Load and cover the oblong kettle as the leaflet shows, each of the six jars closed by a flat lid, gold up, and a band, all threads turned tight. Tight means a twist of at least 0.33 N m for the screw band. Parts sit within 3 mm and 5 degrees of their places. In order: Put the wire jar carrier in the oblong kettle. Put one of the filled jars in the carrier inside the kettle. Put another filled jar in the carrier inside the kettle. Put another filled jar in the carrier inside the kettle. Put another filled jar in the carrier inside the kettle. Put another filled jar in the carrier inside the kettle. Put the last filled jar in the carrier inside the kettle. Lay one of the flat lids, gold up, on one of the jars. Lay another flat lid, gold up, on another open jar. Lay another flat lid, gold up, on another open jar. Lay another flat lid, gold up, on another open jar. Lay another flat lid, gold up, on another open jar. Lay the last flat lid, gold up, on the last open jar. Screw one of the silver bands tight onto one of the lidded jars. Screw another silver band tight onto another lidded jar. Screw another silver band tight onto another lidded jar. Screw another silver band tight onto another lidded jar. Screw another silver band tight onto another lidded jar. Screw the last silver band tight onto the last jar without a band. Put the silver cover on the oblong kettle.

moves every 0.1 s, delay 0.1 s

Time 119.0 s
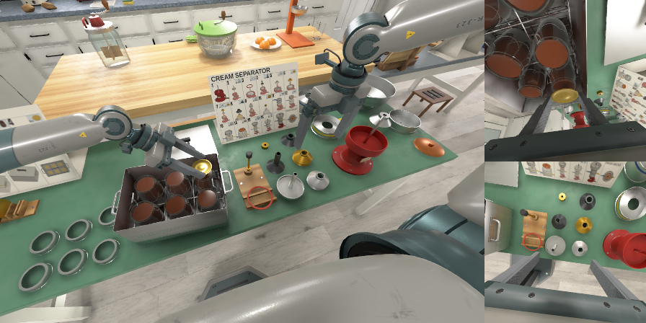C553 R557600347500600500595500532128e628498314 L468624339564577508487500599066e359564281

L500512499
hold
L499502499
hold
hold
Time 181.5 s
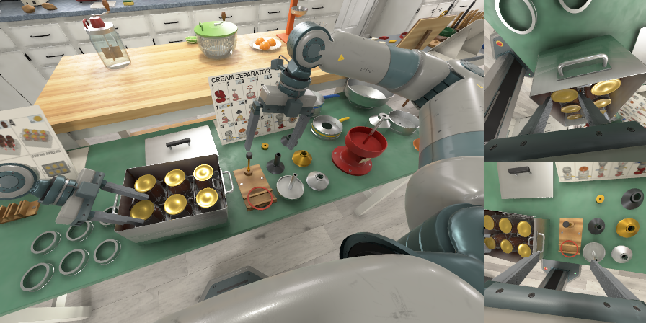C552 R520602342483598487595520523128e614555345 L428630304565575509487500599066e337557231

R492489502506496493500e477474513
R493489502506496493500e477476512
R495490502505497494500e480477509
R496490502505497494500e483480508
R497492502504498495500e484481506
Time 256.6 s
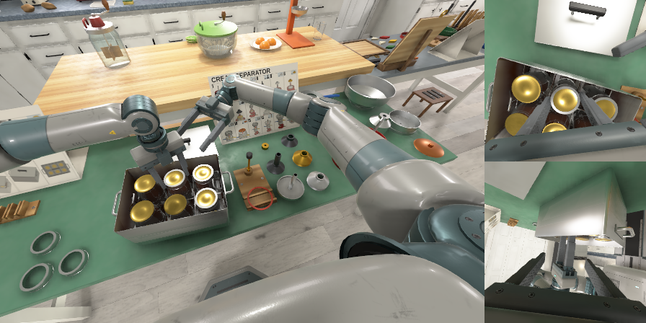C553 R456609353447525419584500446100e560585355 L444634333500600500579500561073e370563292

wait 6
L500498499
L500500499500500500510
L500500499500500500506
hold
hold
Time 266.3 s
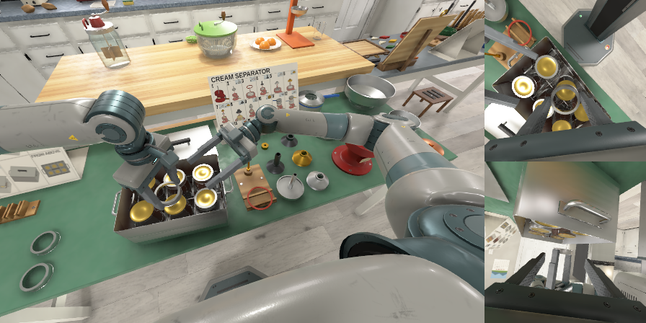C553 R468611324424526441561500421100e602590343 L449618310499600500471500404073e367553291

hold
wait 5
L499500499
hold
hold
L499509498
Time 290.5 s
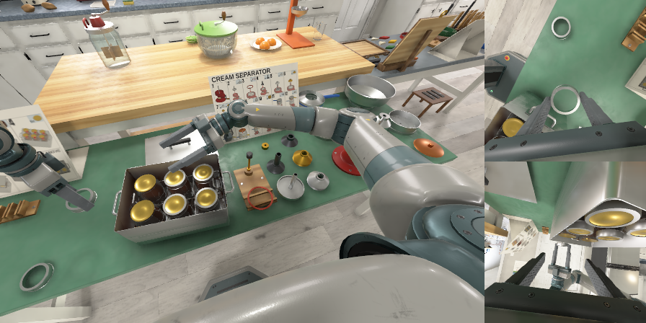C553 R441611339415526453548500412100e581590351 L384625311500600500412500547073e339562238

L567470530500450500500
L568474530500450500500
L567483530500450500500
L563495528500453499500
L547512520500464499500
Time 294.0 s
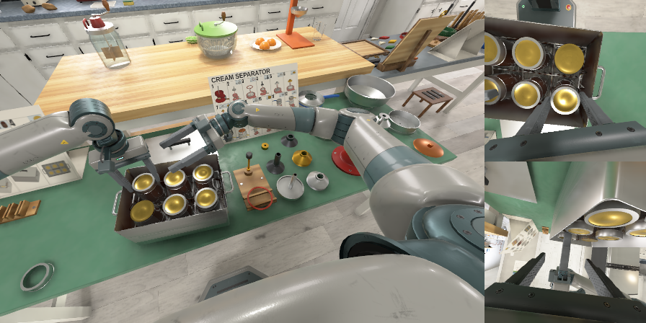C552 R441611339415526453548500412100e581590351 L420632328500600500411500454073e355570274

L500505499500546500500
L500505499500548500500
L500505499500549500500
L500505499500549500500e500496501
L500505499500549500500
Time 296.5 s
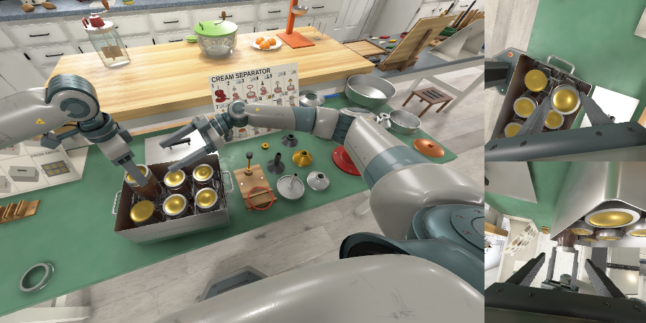C553 R441611339415526453548500412100e581590351 L420618327500600500422500562073e354557274

R501499499 L502472499500428500500
R499501498 L502472500500428500500
R487503492 L502472500500428500500
R474507484 L502474500500428500500
R462511477 L501482499500428500500
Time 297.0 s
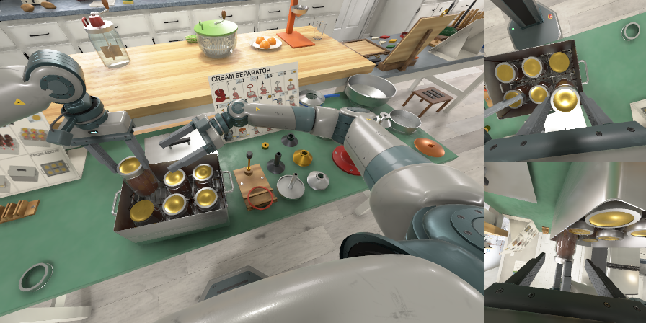C553 R440610338415526453548500412100e580590351 L420608327500600500404500472073e354551275

R457512475 L501488499500428500500
R456513475 L501493499500428500500e501492501
R458512476 L501496500500428500500
R464510478 L501497500500428501500
R470508482 L501497500500432501500
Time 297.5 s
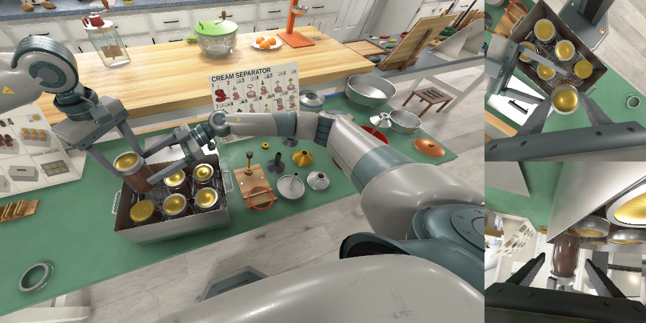C553 R425615330416526453549500413100e567593352 L421604327500600500467500405073e355548275

R481505488 L501496499500449501500
R490502493
hold
R500499498500500500460
R501499499500500500460
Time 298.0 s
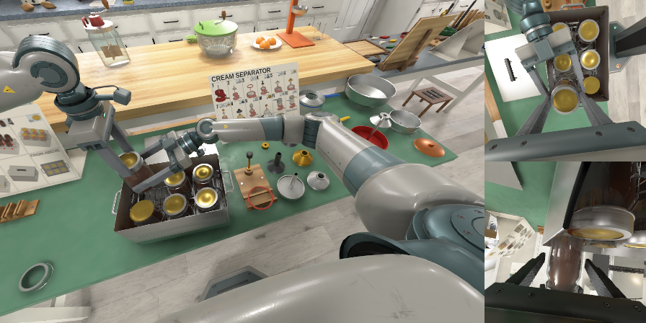C553 R417618325416526453549500413100e559594352 L421604327500600500529500404073e355547276

R501499499500500500460
R501499499500500500490
R501499499500500500490
R501499499501500500490 L501497499500499500500
hold
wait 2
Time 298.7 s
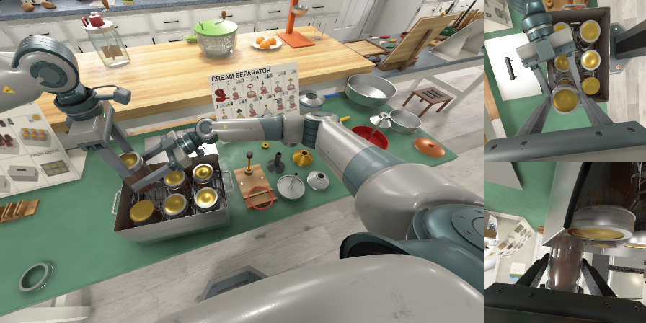C553 R417618325416526453549500413078e559594352 L421604327500600500531500405073e355547275

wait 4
L502496499
hold
hold
R501499499500498500500 L503497499500523500500
R501499498500495500500 L502497499500546500500
R502498498500492500500 L502497499500566500500e500504501
R501498498500491500500 L502497498500574500500
R501498497500490500500 L501496498499577500500
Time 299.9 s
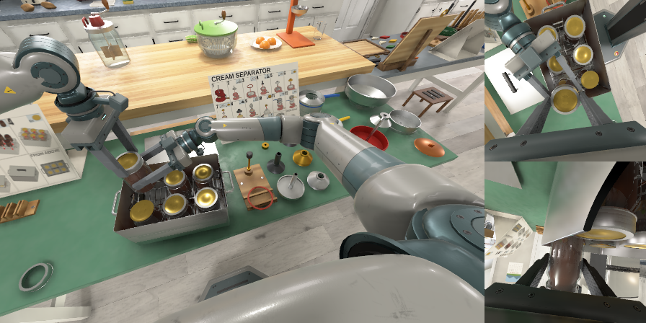C553 R417618325417526450552500415078e557595351 L421604327500600500496500400073e355548276

R501498497500490500500 L501497498499578500500e500503501
R502498497500490500500 L501497498499579499500
R502498498501491500500 L501497498499579499500
R502498497501491500500 L501497498500578499500
R502498497501491500500 L501497499500578500500e500504501
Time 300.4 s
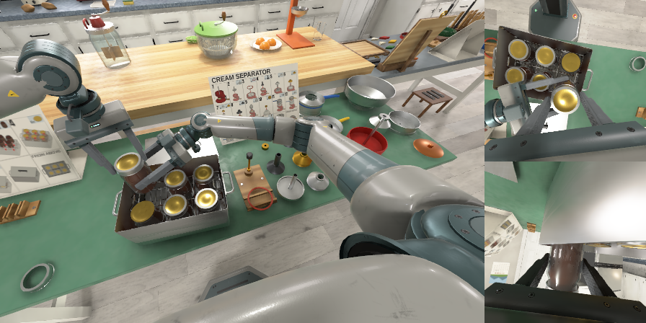C553 R417619325425526439563500422078e552597350 L421605327500600500413500451073e355550276

R502498497500490500500 L501496499500578500500
R502497498500490500500 L501496499500579500500
R502497498500490500500 L501496500500579500500e500502501
R502498498500491500500 L501497499500579499500e500501501
R502498497500491500500 L501497499500578500500
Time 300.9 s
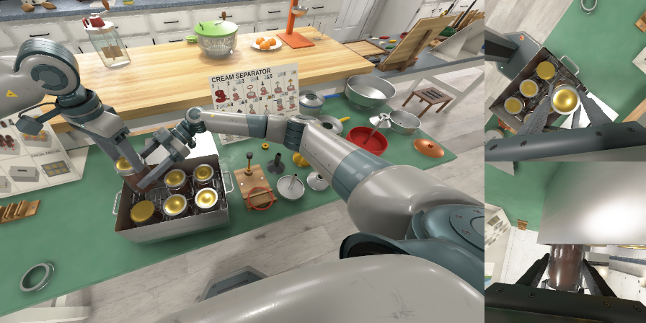C553 R418618324433526430572500431078e546596350 L421605327500600500414500550073e355551276

R502498498500491500500 L501497500500578500500
R502497498501490501500 L501496500500578500500
R502498498501490500500 L501497500500579500500
R502498498500490500500e475491498 L501497500500579500500e501503502
R502498497500491500500 L502497500500579500500
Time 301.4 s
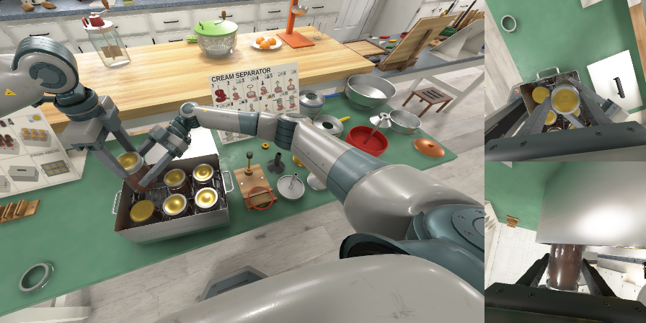C553 R418617324443526422580500440078e538594350 L420604327500600500499500600073e355552276

R502497498500491500500 L502497500500578500500
R503497498501491500500 L503497500500578500500
R503497498501490500500 L503497500500578500500e501504502
R503497498500490500500 L502497499500579500500
R502498497500490500500 L502497499500579500500e501494501
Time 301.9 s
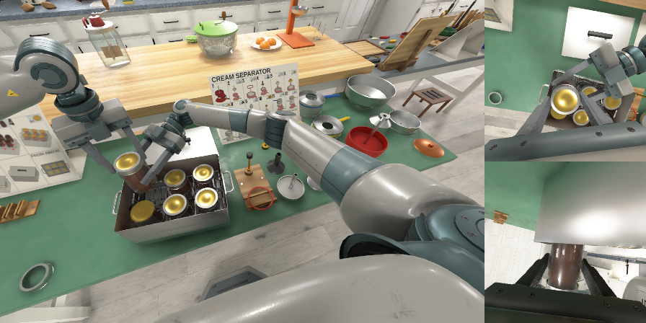C553 R419617324453526416587500451078e530592349 L421604328500600500586500552073e355553276

R502497498500491500500 L502497499500577500500e500487500
L502497499500567500500
R502498498501496501500 L502497499500554500500
L502497499500538500500
L503497499500527500500
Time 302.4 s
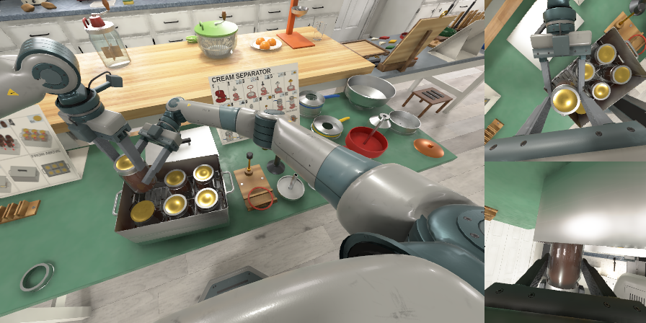C553 R419617324461526412591500459078e523590348 L421605328500600500593500462073e355551276

L503497499500517500500
hold
hold
hold
hold
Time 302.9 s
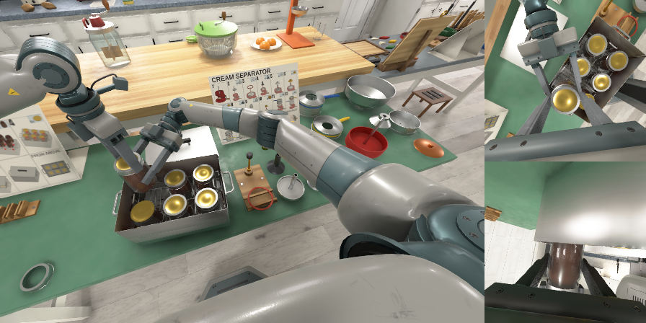C553 R419617324458526413590500457078e525590348 L421604328500600500583500445073e356551276

R503498497500495500523
hold
hold
hold
hold
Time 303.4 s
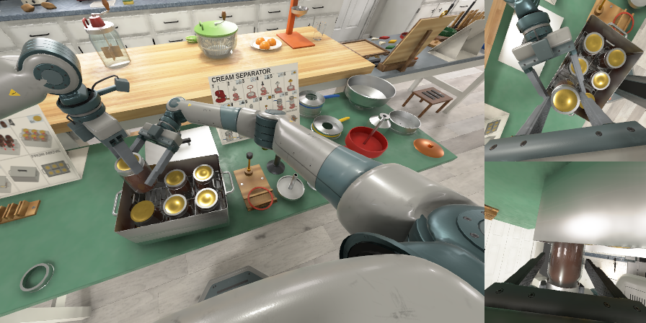C553 R419617323461526412591500460101e523590348 L421605328500600500580500440073e356552276

L501496499
R504498502500499500500
R509494516
R516489532
R521485545 L501497499
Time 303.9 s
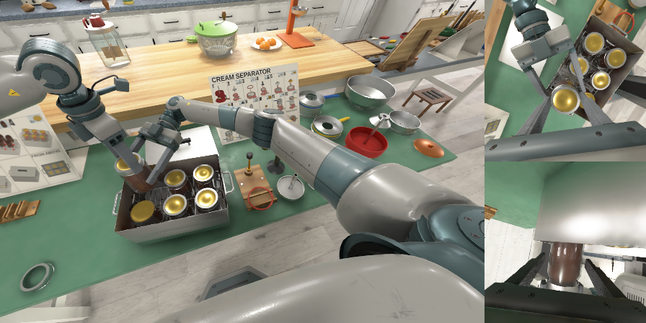C553 R420616325462526411592500461101e522589348 L421605328500600500580500441073e356551276

R524484551 L501499499500498500500
R525483552 L501508499500489500500
R524483550 L501519499500478500500
R519486537 L501529499500468500500e499515498
L501534499500463501500e500519499
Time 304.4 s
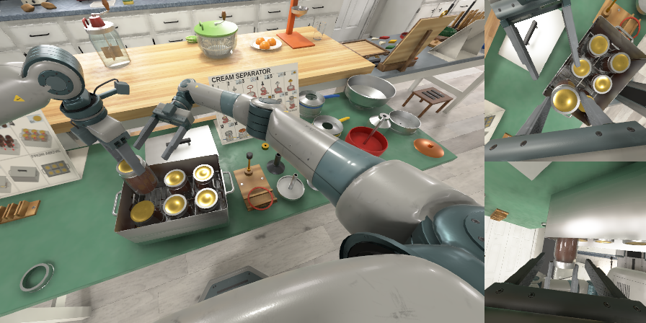C553 R428611345462526411592500461101e518582349 L421608328500600500587500451073e355553276

L501537498500461500500e500519498
L501536499500461500500
L501537499500461500500
L501536499500462500500
L501530499500471500500
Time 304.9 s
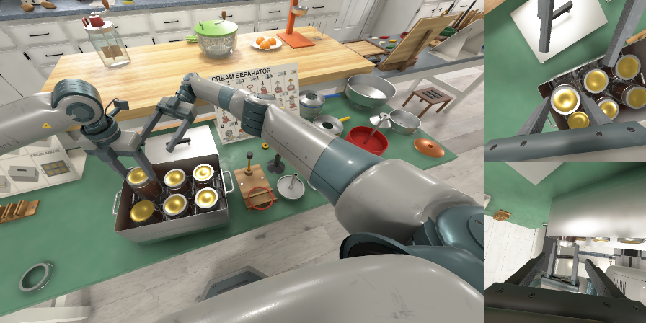C553 R430609349463526411592500461101e514578348 L421623328500600500600500501073e355560274

L501523499
L501516499
L502512499
L502508499
hold
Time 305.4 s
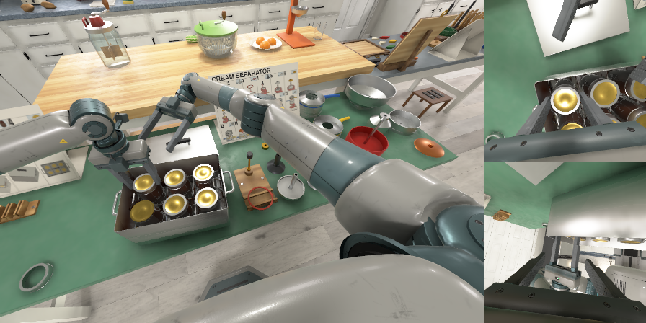C553 R430609349463526411592500461101e514578348 L421633328500600500598500521073e355566273

L502500498500506501500
L502500498500513501500
L501500498500519501500
L501500499500521501500
L500500499500517501500
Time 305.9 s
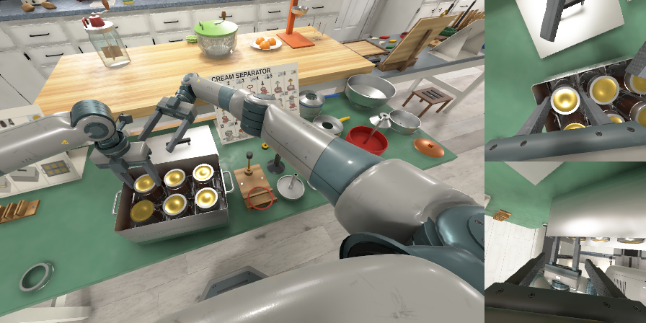C553 R430609349463526411592500461101e514578348 L421633328501600500600499508073e355567274

hold
hold
hold
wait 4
R503498497
hold
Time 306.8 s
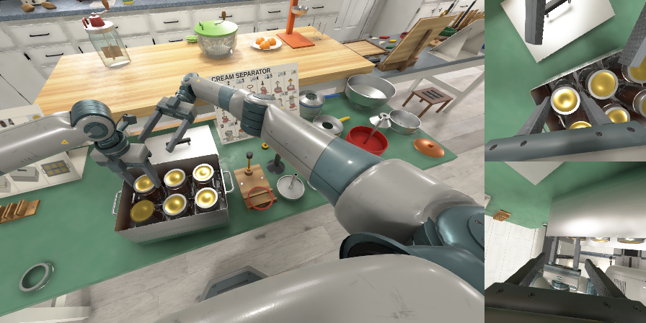C553 R430609349463526411592500461101e514578348 L421633328501600500600499496073e355566274

R503498497
hold
hold
hold
L501498499
L501499499500500501510
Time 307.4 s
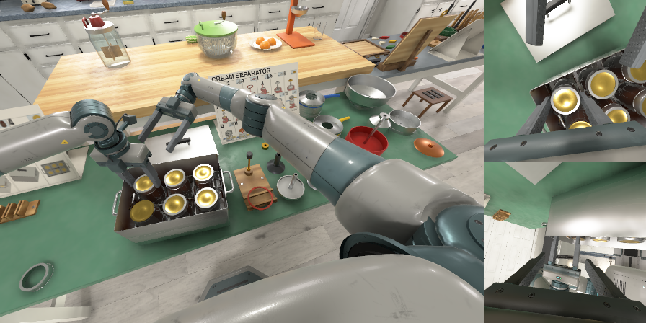C553 R430609349463526411592500461101e515578349 L421633328501600500600499496073e355566274

L501499499500500501506
L501495499
L501475500
R502499497 L499455498
R504500493501503500500 L490451490500496500500
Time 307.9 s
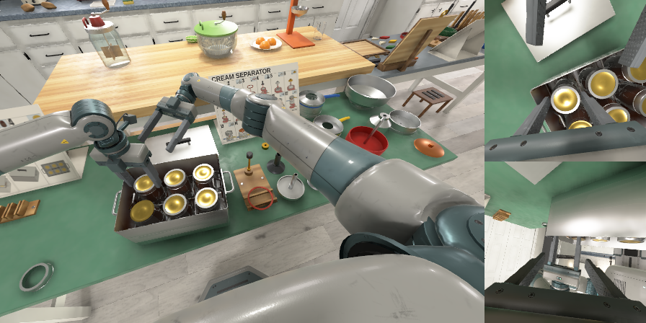C553 R430609349463526411592500461101e515578349 L421632327500600500600500496079e355566274

R507500487502505499500 L479460480500492500500
R511500481502508499500 L469474470500489500500e477485463
R513500476502510499500 L457487461500486500500e470490446
R514500473502512499500 L447499452500484500508e467495431
R515501471502514499500 L441509446499482500500e468498422
